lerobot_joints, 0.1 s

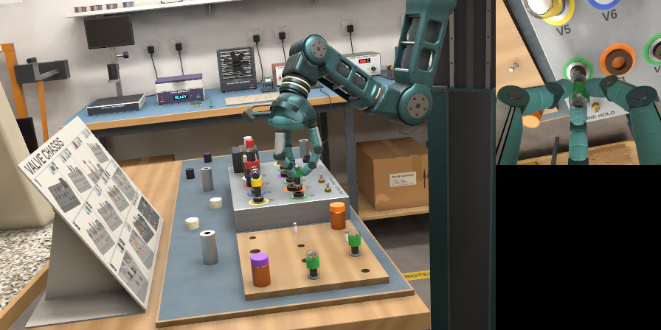R joints 26 9 120 18 -93 157, 429 -135 120, 0 0 -100, -100 -5 0, 15, tips 0 -15 152, 14 8 152, -14 8 152. Torso joints 751. Base. Camera 1274 640 452, -65 -71 -26, -71 69 -10
{"j1.pos": 26.3, "j2.pos": 8.6, "j3.pos": 120.4, "j4.pos": 18.4, "j5.pos": -92.7, "j6.pos": 157.5, "grip.pos": 10, "thumb_x.pos": 0.0, "thumb_y.pos": -14.6, "thumb_z.pos": 151.5, "index_x.pos": 13.9, "index_y.pos": 8.0, "index_z.pos": 151.6, "middle_x.pos": -14.1, "middle_y.pos": 8.1, "middle_z.pos": 151.7, "t1.pos": 750.9, "forward.pos": 0.0, "left.pos": 0.0, "turn_left.pos": 0.0}

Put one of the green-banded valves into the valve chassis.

{"j1.pos": 26.3, "j2.pos": 8.4, "j3.pos": 120.0, "j4.pos": 18.4, "j5.pos": -92.1, "j6.pos": 157.3, "grip.pos": 0, "thumb_x.pos": 0.0, "thumb_y.pos": 2.3, "thumb_z.pos": 141.9, "index_x.pos": -7.9, "index_y.pos": -4.9, "index_z.pos": 136.8, "middle_x.pos": 7.9, "middle_y.pos": -3.8, "middle_z.pos": 137.7, "t1.pos": 750.9, "forward.pos": 0.0, "left.pos": 0.0, "turn_left.pos": 0.0}
